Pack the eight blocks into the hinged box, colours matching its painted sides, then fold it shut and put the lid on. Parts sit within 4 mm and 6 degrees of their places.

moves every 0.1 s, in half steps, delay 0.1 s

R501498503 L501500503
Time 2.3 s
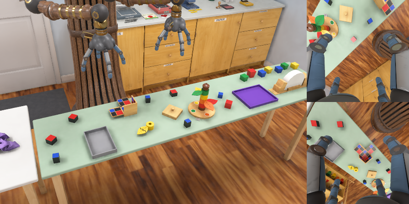C538 R439688568500600500591500541195t500390679i609500679m500609679r391500679e346625616 L535685630500600500409500459195t500610679i610500679m500390679r390500679e437622666

Le511512509
Le521530528
L500498504e527540541
Le531542543
Le534538542
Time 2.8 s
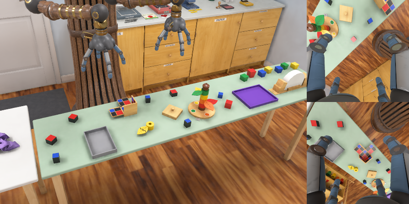C538 R439688568500600500591500541195t500390679i609500679m500609679r391500679e346625616 L535685630500600501409501459195t500610679i610500679m500390679r390500679e440627672

Le536534541
Le536532539
Le537530537
Le538526535
Le537522532
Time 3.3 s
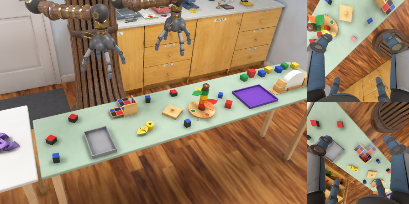C538 R439688568500600500591500541195t500390679i609500679m500609679r391500679e346625616 L535685630500600501409501459195t500610679i610500679m500390679r390500679e449638685

L501500503e536518530
Le534516529
Le534514526
Le531512522
Le529510521
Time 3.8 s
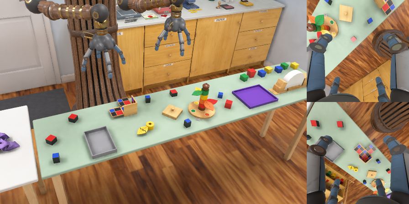C538 R439688568500600500591500541195t500390679i609500679m500609679r391500679e346625616 L535685630500600501409501459195t500610679i610500679m500390679r390500679e458643695

Le529508519
Le527506518
Le525506517
Le524504514
Le521504512
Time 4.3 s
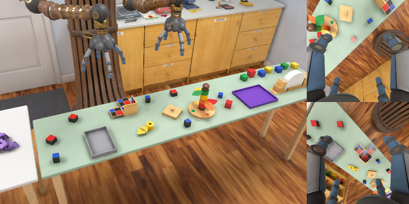C538 R439688568500600500591500541195t500390679i609500679m500609679r391500679e346625616 L535685630500600501409500459195t500610679i610500679m500390679r390500679e466646702

Le520502509
Le520502509
Le520502509
Le518502508
Le518500508
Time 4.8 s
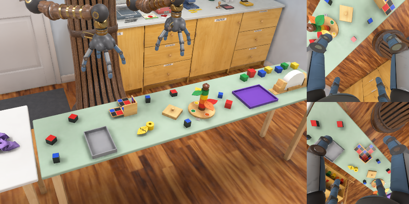C538 R439688568500600500591500541195t500390679i609500679m500609679r391500679e346625616 L535685629500600500409500459195t500610679i610500679m500390679r390500679e472648706

hold
Le511500501
hold
hold
hold
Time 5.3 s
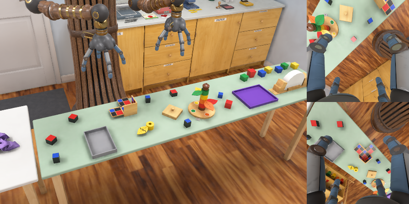C538 R439688568500600500591500541195t500390679i609500679m500609679r391500679e346625616 L535685630500600500409500459195t500610679i610500679m500390679r390500679e475648709

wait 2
L497498501
L498496499
L500494496498500499500
L499492493
L499490490496502500500e510496494
L498490487e514496496
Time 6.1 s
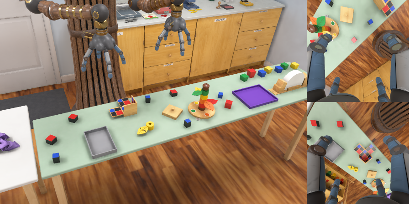C538 R439688568500600500591500541195t500390679i609500679m500609679r391500679e346625616 L535684628500600499409500459195t500610679i610500679m500390679r390500679e475648708

L500490488497500498500e513496494
L499486486497500498500e512496491
L500484484496502500500e513496489
L499484481494502499500e515496490
L499484481494502499500e517496491
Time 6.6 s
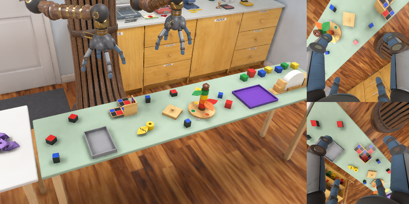C538 R439688568500600500591500541195t500390679i609500679m500609679r391500679e346625616 L535681623501600496408499460195t500610679i610500679m500390679r390500679e478647707

L502484480494500499500e518494492
L500482479494502499500e521494491
L499482481495502497500e521494491
L501482482495502497500e522494494
L501484482e524492495
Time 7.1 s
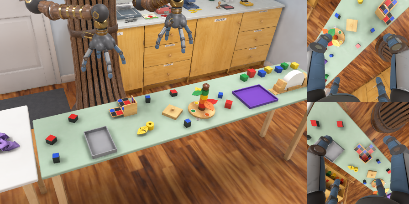C538 R439688568500600500591500541195t500390679i609500679m500609679r391500679e346625616 L535677617503600491408499461195t500610679i610500679m500390679r390500679e482646706

L500484484496502500500e525492496
L499484486494502499500e526494499
L501486487495502497500e528494500
R498498503 L500488488497502498500e530494501
L499490493498502499500e529494502
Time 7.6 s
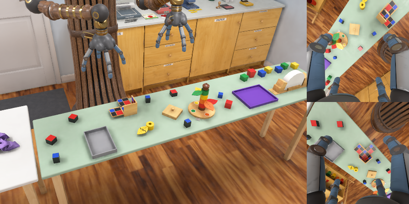C538 R439688568500600500591500541195t500390679i609500679m500609679r391500679e346625616 L536673612505599487407500463195t500610679i610500679m500390679r390500679e488645707

L498494495498502499500e529494505
L499496497498502499500e530494508
L500496500e530492508
Le532492509
L500500504e534492510
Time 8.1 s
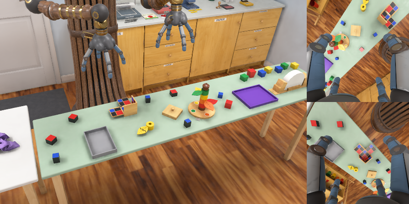C538 R439688568500600500591500541195t500390679i609500679m500609679r391500679e346625616 L536672610506599486407501465195t500610679i610500679m500390679r390500679e496644709

L501502510e534492510
L502502513502498501500e533492512
L499506513503498502500e533490512
L499510518503498502500e532490513
L500512521503498502500e531492515
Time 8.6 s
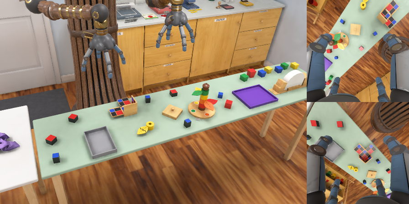C538 R439688568500600500591500541195t500390679i609500679m500609679r391500679e346625616 L536673612506599487407501464195t500610679i610500679m500390679r390500679e503642714

L499512522505498503500e531492515
L498514524504498505500e528490516
L498516524505498503500e525492517
L500516525505498503500e523492516
L497516526505498503500e523492516
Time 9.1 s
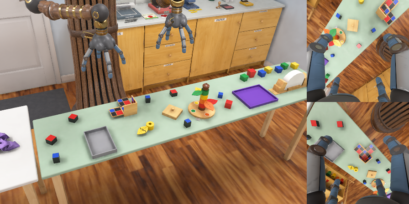C538 R439688568500600500591500541195t500390679i609500679m500609679r391500679e346625616 L536677618504600492408500462195t500610679i610500679m500390679r390500679e509641720

L497516526505498503500e522492515
L495516525505498503500e520492514
L498514524505498503500e518492513
L496512523505498503500e516494509
L495512520e514494508
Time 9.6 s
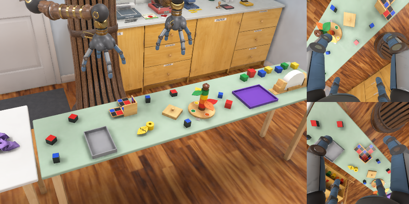C538 R439688568500600500591500541195t500390679i609500679m500609679r391500679e346625616 L536682624502600496408500460195t500610679i610500679m500390679r390500679e513640725

L496510519503500502500e512494507
L497508517503500502500e512494502
L496506511e511496501
L497504510502498501500e510496499
hold
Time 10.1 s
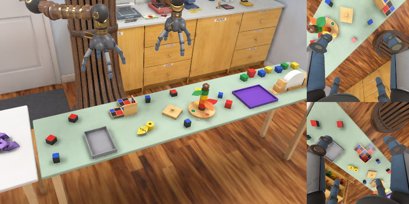C538 R439688568500600500591500541195t500390679i609500679m500609679r391500679e346625616 L535685628500600499409500459195t500610679i610500679m500390679r390500679e515640729

hold
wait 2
L496498502
L495496504
hold
hold
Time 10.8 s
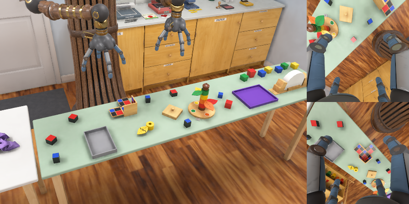C538 R439688568500600500591500541195t500390679i609500679m500609679r391500679e346625616 L535685629500600500409500458195t500610679i610500679m500390679r390500679e515640729

hold
B502501500
B509503500
B519507501
B529510501
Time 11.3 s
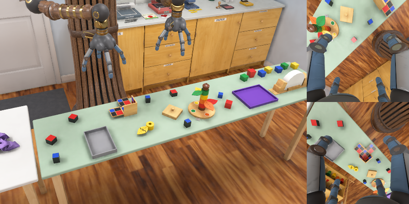C538 R440688567500600500591500541195t500390679i609500679m500609679r391500679e348625615 L536685628500600500409500458195t500610679i610500679m500390679r390500679e516640728

B535512501
B537513502
B537513502
B533512501
B526510501
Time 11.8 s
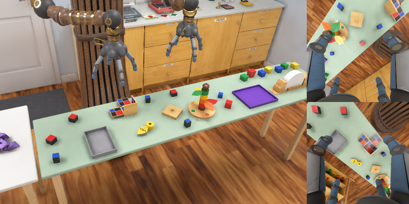C538 R457689550500600500591500542195t500390679i609500679m500609679r391500679e362625600 L552686612499600500409500458195t500610679i610500679m500390679r390500679e530640714

B517506501
B508503500
hold
hold
hold
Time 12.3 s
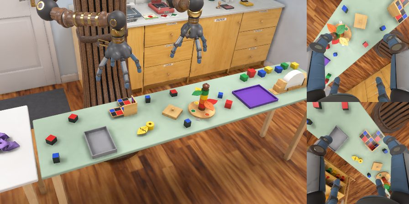C538 R461688547500600500591500542195t500390679i609500679m500609679r391500679e368625594 L556685609500600500409500458195t500610679i610500679m500390679r390500679e535640709

hold
hold
hold
hold
hold
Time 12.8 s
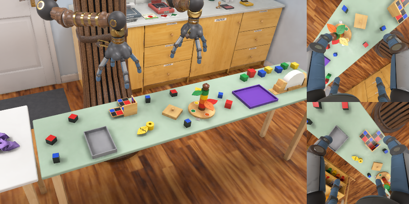C538 R462689546500600500591500542195t500390679i609500679m500609679r391500679e368625594 L557685608500600500409500458195t500610679i610500679m500390679r390500679e536640708

hold
Li501500500r499500500
Li509500496r491500496
Li521500490r479500490
Li529500483r471500483
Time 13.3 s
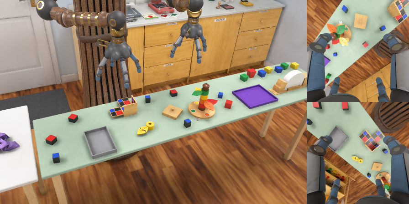C538 R461688547500600500591500542195t500390679i609500679m500609679r391500679e368625594 L556685609500600500409500458195t500610679i614500677m500390679r386500677e536640708

Li522500487r478500487
Li515500489r485500489
Li509500493r491500493
Li507500495r493500495
hold
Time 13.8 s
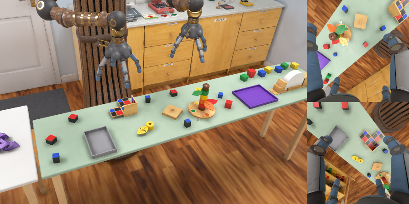C538 R461688547500600500591500542195t500390679i609500679m500609679r391500679e368625594 L556685609500600500409500458195t500610679i643500660m500390679r357500660e536640708

Ri502500499r498500499
Ri510500496r490500496
Ri521500490r479500490
Ri525500487r475500487 Lr498500498
Ri522500487r478500487
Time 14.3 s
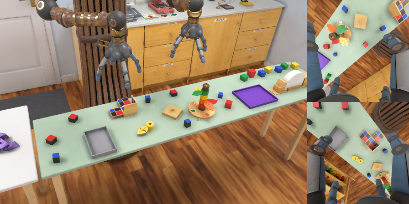C538 R461688547500600500591500542195t500390679i623500673m500609679r377500673e368625594 L556685609500600500409500458195t500610679i646500657m500390679r356500659e536640708

Ri516500489r484500489
Ri512500491r488500491
Lr497500497
hold
R487496502500504500500t500504500m500496500 L507496500500504500500t500495500m500505500r498500498
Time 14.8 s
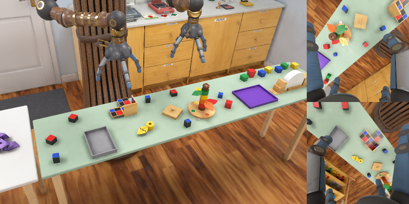C538 R461688547500600500591500542195t500390679i645500659m500609679r355500659e368625594 L556685609500600500409500458195t500610679i646500657m500390679r356500660e536640708

R459488504503512499500t500510500m500490500 L531490495500510500500t500490500m500510500
R425480505507522500500t500512500m500488500 L559484490500520500500t500488500m500512500
R396472504509530501500t500510500m500489500 L584478486500528500500t500490500m500511500
R379466506511536502500t500507500m500489500 L600476484498534499500t500493500m500511500e584440479
R373466508512538503500t500505500m500489500 L606474480498536499500t500495500m500511500e583434476
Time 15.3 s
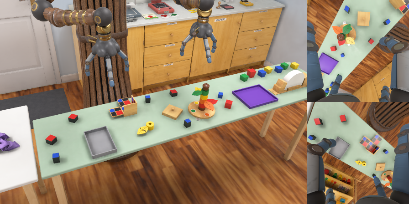C538 R443683547501600505597498524172t500404679i644500659m500596679r356500659e359629601 L572682605500600501403500475172t500596679i646500657m500404679r357500660e546634706

R372466509512538503500t500505500m500489500 L608474481498536499500t500495500m500511500e574432471
R371466507512538503500t500506500m500489500 L606472480498536499500t500494500m500511500e567432467
R371466507514538504500t500507500m500489500e438496527 L608472481498534499500t500493500m500511500e562430464
R373468508515538502500t500508500m500489500e414476508 L608474481498534499500t500492500m500511500e555430460
R381470505512536503500t500508500m500489500e408464503 L606472480498534499500t500492500m500512500e548428456
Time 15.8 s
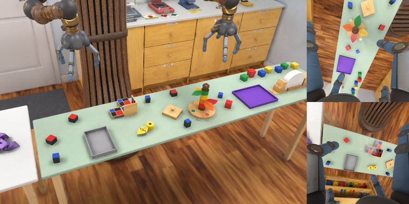C538 R409674549504599515599498487146t500413679i644500659m500579679r356500659e342634615 L602675600499600501400499509146t500587679i646500657m500421679r357500660e566615699

R405476505511528502500t500508500m500489500e428466500 L602472480498534499500t500492500m500512500
R437484505508516502500t500508500m500488500e450470494 L592476484499532497500t500492500m500512500
R470492504504506500500t500508500m500488500e474480489 L571482490499524497500t500492500m500512500
R492496502502502501500t500508500m500488500 L545488494499514497500t500492500m500512500
Rt500509500m500488500 L520496498t500491500m500512500
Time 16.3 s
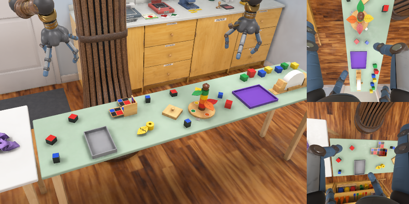C538 R392670550507598519595499469117t500426679i644500659m500562679r356500659e325627617 L627669595499600501407499537116t500574679i646500657m500438679r357500660e576597687

Rt500511500m500487500 Lt500489500m500513500
Rt500512500m500487500 L497498505498500499500t500488500m500513500
Rt500512500m500487500 Lt500488500m500513500
Rt500513500m500488500 Lt500487500m500511500
Rt500513500m500494500 Lt500487500m500506500
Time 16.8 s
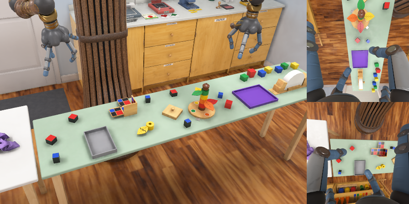C538 R392669551506598520595500469082t500442679i644500659m500544679r356500659e325627617 L628669595500600500408500538081t500557679i646500657m500456679r357500660e577596686

Rt500513499m500495499 Lt500487500m500504500
Rt500513499 Lt500487500
Rt500505498i501500499m500491497r499500499 Lt500495498i498500501m500509497r498500498
R499502502t500501500i502500498m500499500r498500498 L498500503t500498500i499500500m500501500r497500497
R498510503t500501500e502508492 L498508503t500498500i501500500r496500496e499506490
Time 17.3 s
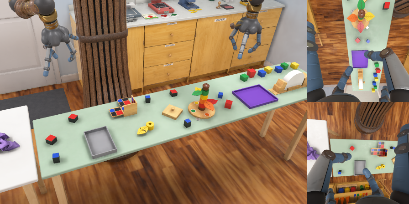C538 R392670550506598520595500469056t500459678i644500660m500535678r356500660e325627617 L628670594500600500408500538056t500540678i645500658m500465678r358500661e577596686

R498518503t500509498i500500499m500490496r500500499e501518494 L496516502e499516490
R497524501t500500501i502500498m500502501r498500498e502526492 L497524501t500497500m500498500e499524490
R497530501t500500501m500499500e504530493 L499530502e499528490
R499538502t500498502i503500497m500507503r497500497e503536495 L499538502e499534490
R499544502i505500496m500504501r495500496e503540495 L498542503e497538489
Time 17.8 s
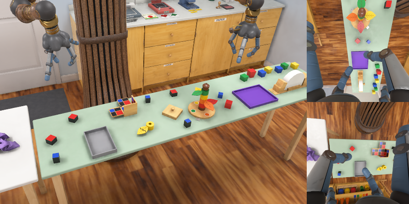C538 R392677550506598520595500469054t500461679i642500661m500534678r358500661e325633616 L628677594500600500408500538056t500538679i646500657m500462679r358500661e577601686

R498550503e504542498 L496548502e495542488
R496548502t500501500i503500497r497500497e504540498 L496546502e497540489
R496540502i504500496r496500496e503538495 L498540503e499536490
R499538502e502536492 L498536503e499536490
R499538502i503500497r497500497e502538492 L499536502e499536490
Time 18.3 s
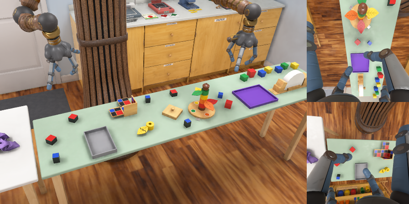C538 R392689550506598520595500469055t500462679i642500661m500538679r358500661e325645617 L628689595500600500408500538056t500538679i646500657m500462679r358500661e577613686

R499540502e502540492 L497538501e499538490
R499540502e501540494 L496540502e499538490
R499542502i503500497r497500497e503540495 L496540502e499538490
R496538502i503500497r497500497e503538495 L499538502e499538490
R496540502i503500497r497500497e503538495 L499538502e499538490
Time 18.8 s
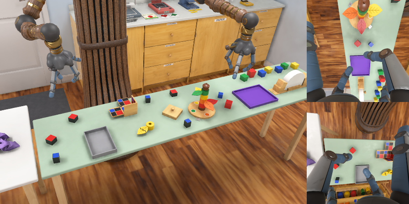C538 R392701550506598520595500469055t500462679i640500663m500538679r360500663e325656617 L628701594500600500408500538056t500538679i646500657m500462679r358500661e577625686

R499540502i507500494r497500497e501538494 L498538503e499536490
R499538502r497500497e502538492 L496536502e500536493
R499540502i507500494e503540495 L497538501e499538490
R499540502r495500496e503540495 L499538502e499538490
R499540502r494500495e503540495 L498540503e499538490
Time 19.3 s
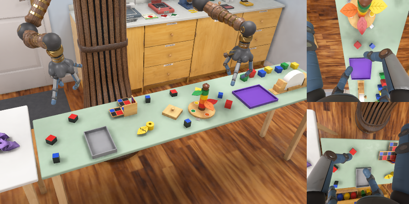C538 R392713550506598520595500469055t500462679i646500658m500538679r363500666e325668617 L628712594500600500408500538056t500538679i646500657m500462679r358500661e577636686

R497538501e501538494 L498538503e498538492
R496540502r495500496e500538496 L499540502e499538490
R498540503r495500496e501538494 L497538501e501536491
R499540502e503540495 L497538501e500538493
R499540502r496500496e503540495 L499538502e498538492
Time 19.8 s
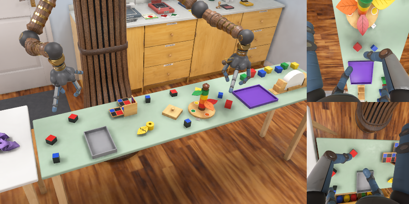C538 R392724550506598520595500469055t500462679i646500658m500538679r357500661e325679617 L628724594500600500408500538056t500538679i646500657m500462679r358500661e577648686

R499540502r497500497e503538495 L498538503e498538492
R499538502e503538495 L498538503e498536492
R499538502e503538495 L499538502e498536492
R499540502e501538494 L497538501e499536490
R497540501e501538494 L497538501e498538492
